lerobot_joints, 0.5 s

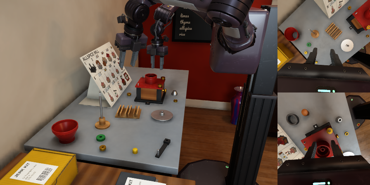R joints 123 31 -117 117 -69 21 106, 410 -108 171, -2 0 -100, -92 39 2, 44. L joints 152 63 -133 111 -76 27 -92, 477 295 303, 24 -19 -95, -73 -68 -5, 40. Torso joints 703. Base. Camera 253 1127 553, 19 -90 -40, -98 -21 -1
{"right_j1.pos": 122.5, "right_j2.pos": 31.2, "right_j3.pos": -117.1, "right_j4.pos": 117.2, "right_j5.pos": -69.1, "right_j6.pos": 21.1, "right_j7.pos": 106.1, "right_grip.pos": 40, "left_j1.pos": 152.0, "left_j2.pos": 63.3, "left_j3.pos": -133.0, "left_j4.pos": 110.7, "left_j5.pos": -76.1, "left_j6.pos": 26.7, "left_j7.pos": -92.5, "left_grip.pos": 37, "t1.pos": 702.7, "forward.pos": 0.0, "left.pos": 0.0, "turn_left.pos": 0.0}

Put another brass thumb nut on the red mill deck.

{"right_j1.pos": 122.4, "right_j2.pos": 20.9, "right_j3.pos": -122.4, "right_j4.pos": 100.0, "right_j5.pos": -65.0, "right_j6.pos": 26.5, "right_j7.pos": 48.7, "right_grip.pos": 40, "left_j1.pos": 152.1, "left_j2.pos": 63.4, "left_j3.pos": -133.0, "left_j4.pos": 110.8, "left_j5.pos": -76.2, "left_j6.pos": 26.8, "left_j7.pos": -92.5, "left_grip.pos": 37, "t1.pos": 702.5, "forward.pos": 0.0, "left.pos": 0.1, "turn_left.pos": 0.0}
